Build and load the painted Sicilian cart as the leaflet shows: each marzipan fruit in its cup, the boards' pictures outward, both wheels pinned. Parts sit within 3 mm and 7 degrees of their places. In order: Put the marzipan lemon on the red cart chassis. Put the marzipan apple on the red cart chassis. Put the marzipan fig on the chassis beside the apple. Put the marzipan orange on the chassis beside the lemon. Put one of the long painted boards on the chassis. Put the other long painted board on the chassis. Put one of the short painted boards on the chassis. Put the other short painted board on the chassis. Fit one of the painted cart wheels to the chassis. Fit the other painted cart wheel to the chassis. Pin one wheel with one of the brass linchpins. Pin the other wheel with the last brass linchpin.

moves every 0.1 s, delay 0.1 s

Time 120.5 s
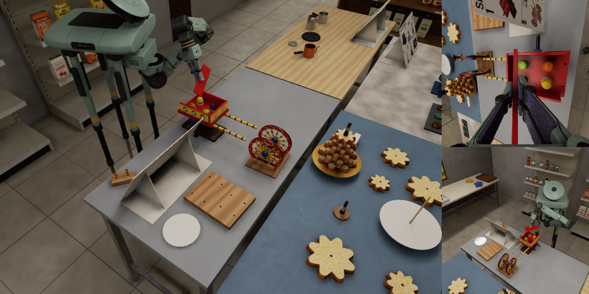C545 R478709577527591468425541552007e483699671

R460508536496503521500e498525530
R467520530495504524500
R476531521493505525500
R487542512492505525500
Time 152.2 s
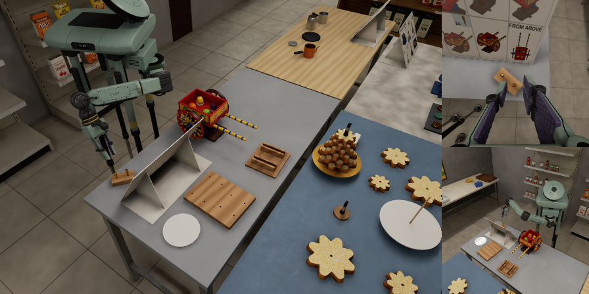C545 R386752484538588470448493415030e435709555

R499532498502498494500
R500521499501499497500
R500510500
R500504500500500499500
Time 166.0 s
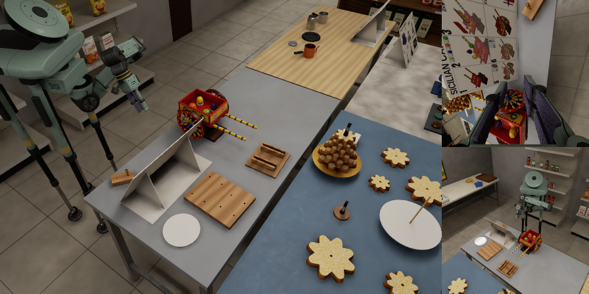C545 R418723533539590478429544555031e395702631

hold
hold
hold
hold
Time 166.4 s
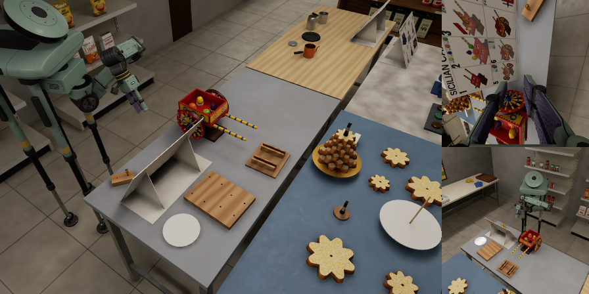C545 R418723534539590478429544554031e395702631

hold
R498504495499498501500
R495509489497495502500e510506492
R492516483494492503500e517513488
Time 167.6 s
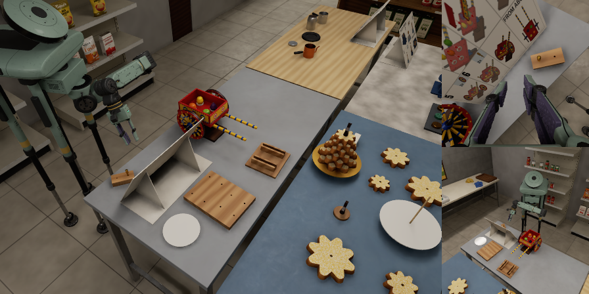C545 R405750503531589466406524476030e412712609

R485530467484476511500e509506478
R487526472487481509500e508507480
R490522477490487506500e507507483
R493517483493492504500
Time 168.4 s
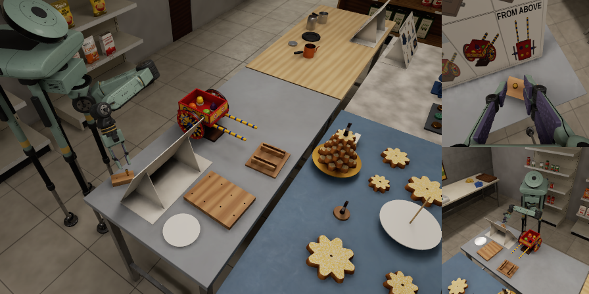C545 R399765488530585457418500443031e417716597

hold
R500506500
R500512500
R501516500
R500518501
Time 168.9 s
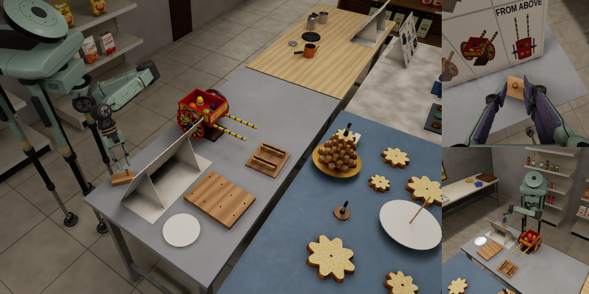C545 R399768488530585456418500443031e417717597

R500516500
R500513500
R500507500
hold
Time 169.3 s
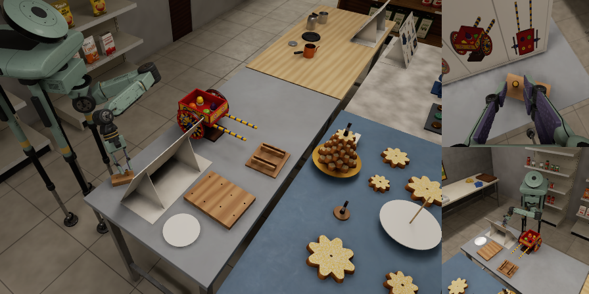C545 R399775488530585457418500443030e418720597

hold
R500500500500500500470
hold
hold
hold
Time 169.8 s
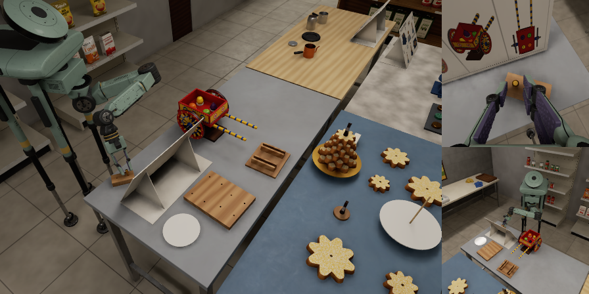C545 R399775488530585456418500443023e418720597

hold
hold
hold
hold
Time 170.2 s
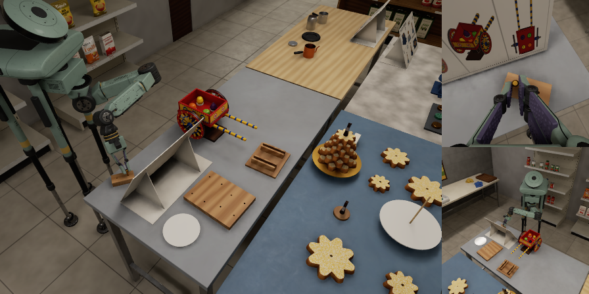C545 R399775488530585456418500443011e418720597

hold
hold
hold
hold
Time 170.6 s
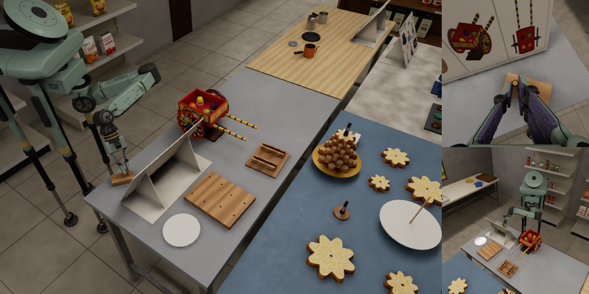C545 R399775488530585456418500443010e418720597

R500492500
R500485500
R501482501
R502484502500499500500
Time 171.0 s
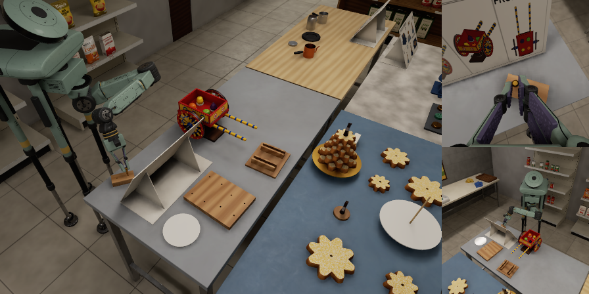C545 R399770488530585456418500443010e418718597

R507488506501497501500
R513492511501495502500
R520495517502492503500
R526494522502488503500
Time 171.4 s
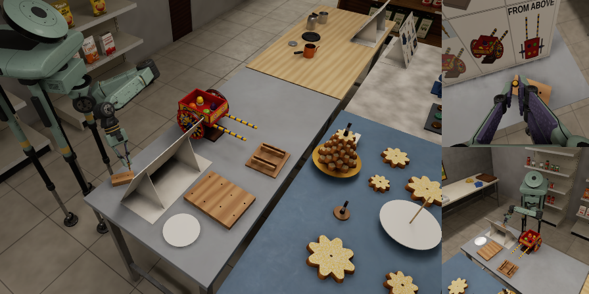C545 R404766493531586460422499437010e416717602

R532491528502483504500
R535489531501479505500
R538487533498476505500
R538485533495474504500
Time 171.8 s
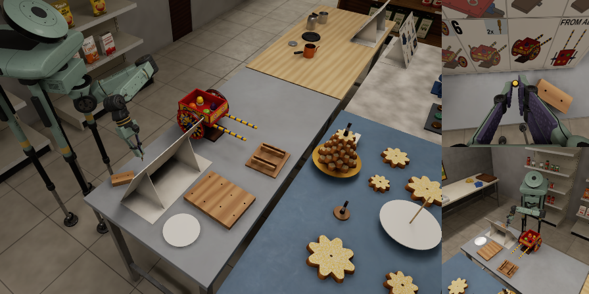C545 R419761506535589470444494417010e412715613

R537484533494474504500
R538483533493473504500
R538483532495472503500
R538484533498472502500e492493509
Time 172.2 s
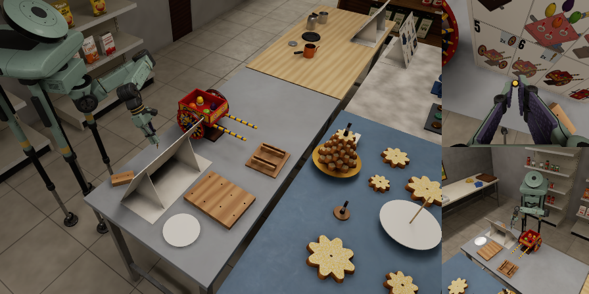C545 R435754520540589477482483403010e407714624

R537485533503472500500e501499498
R538487534507472499500e503494491
R536490532510474497500
R532492529511478496500
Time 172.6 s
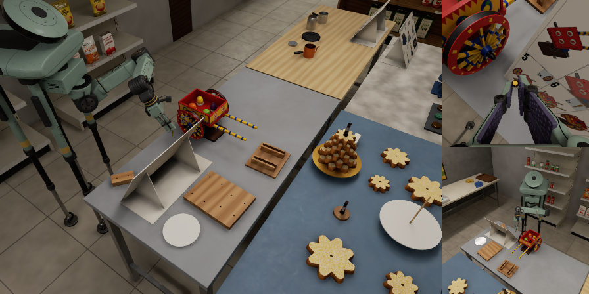C545 R451748534545589501521490403010e407710621

R528493525510483496500
R524495521508487496500
R518498516506492497500
R511499511504495498500
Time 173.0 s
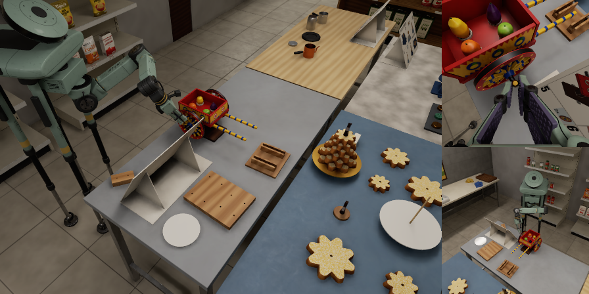C545 R461746544547586520540499409010e406705617

R505499505
hold
hold
hold
R501502500
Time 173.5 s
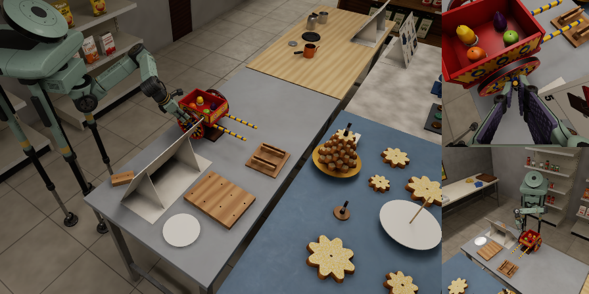C545 R463746545548585523542500409010e406705617

R502503501
R502505501500501499500
R501505501
R501505501
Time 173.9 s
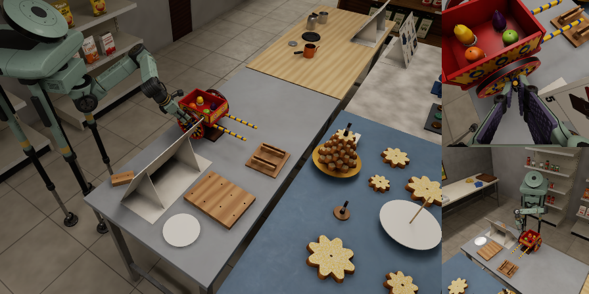C545 R463748545549584522541500409010e406705617

R501505501
R500505500
R500505500
R500505500499500500500
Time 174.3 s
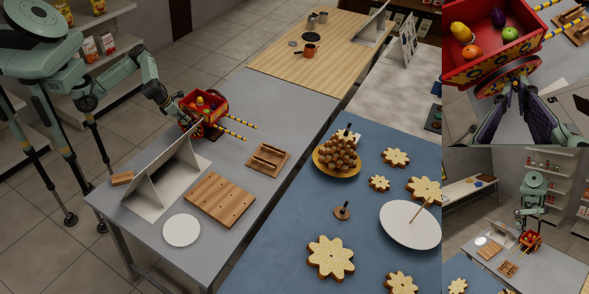C545 R464750546549585522541500409010e406706618

R500506500499500499500
R500506500499500498500
R499505500498500497500
R499505500497500497500
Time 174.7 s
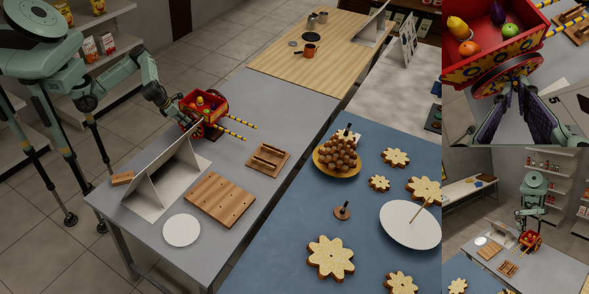C545 R463752546551584521542497409010e406707619

R500505500497500497500
R500504500
R500502500499500499500
hold
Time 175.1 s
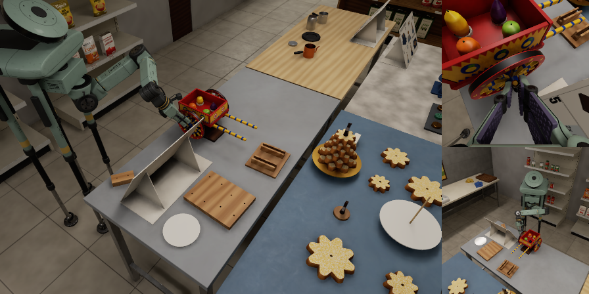C545 R463754546553583519542494409010e405708621

hold
R501502500500500500512
hold
hold
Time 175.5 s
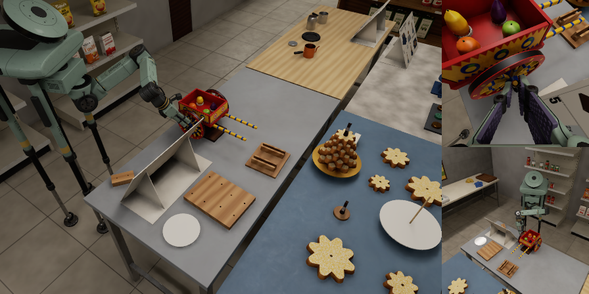C545 R463754546553582519542494409016e405708621

hold
R500499500
hold
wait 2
R495493498
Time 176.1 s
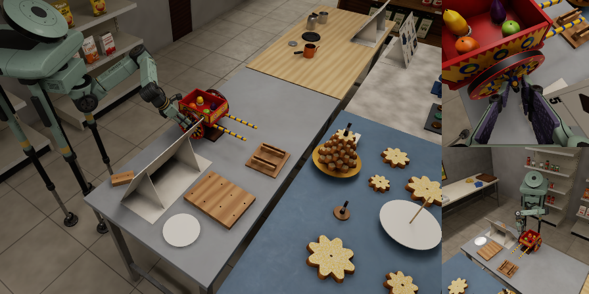C545 R463754546553583519541494409022e405708621

R491486497
R489483496500501500500
R490484497500502500500
R491482497498505499500
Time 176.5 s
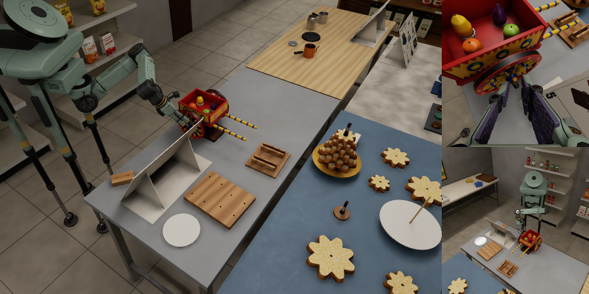C545 R460748545554582518541494409022e404705621

R493479497498508498540e495501509
R493471496499513497540e499510510
R494466497502516495540e499509509
R495465498506515492540
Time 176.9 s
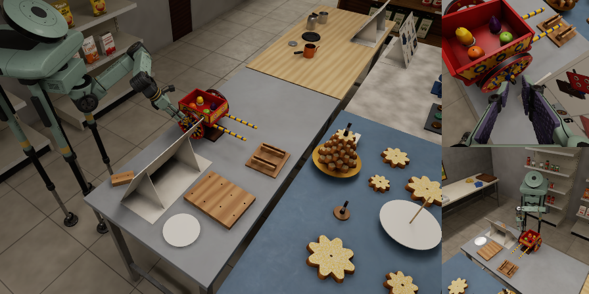C545 R456738543558581508526491404030e402707625

R495469498509511490536
R496475498508507491500
R497483499505504494500
R499492500502502497500
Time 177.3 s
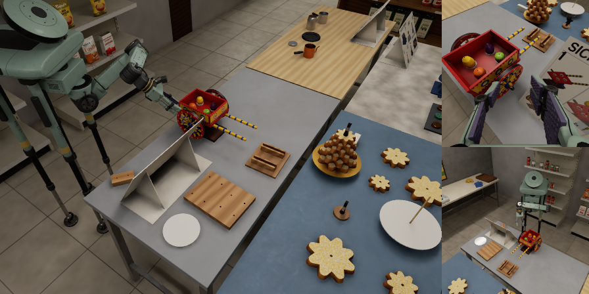C545 R454726542569572507511499401065e399702625

hold
hold
hold
hold
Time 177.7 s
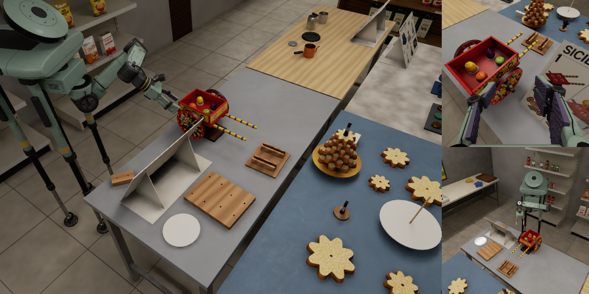C545 R454724542570571507510500400070e399702625

hold
hold
hold
hold
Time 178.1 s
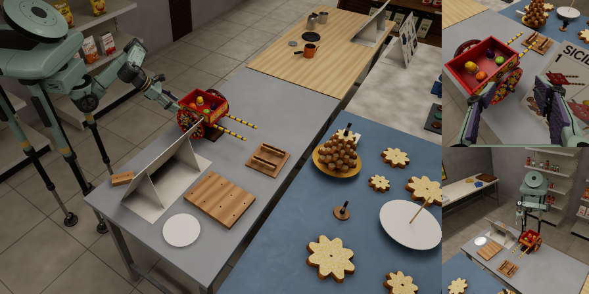C545 R454724543570571507510500400070e399702625

hold
hold
hold
hold
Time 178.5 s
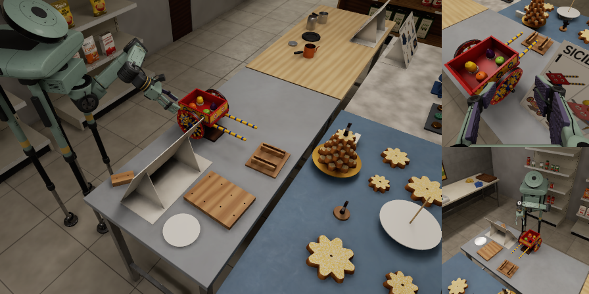C545 R454724543570571507510500400070e399702625

done
